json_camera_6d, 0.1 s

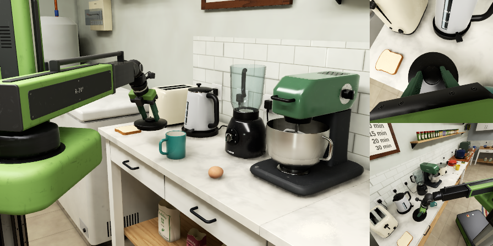R -150 -25 1598, 21 74 64, 91 10 -41, 51. Camera 506, 0 -97 -26
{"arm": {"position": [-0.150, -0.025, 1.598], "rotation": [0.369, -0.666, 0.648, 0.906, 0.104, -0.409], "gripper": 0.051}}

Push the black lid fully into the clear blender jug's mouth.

{"arm": {"position": [-0.150, -0.052, 1.591], "rotation": [0.369, -0.667, 0.647, 0.906, 0.104, -0.409], "gripper": 0.041}}
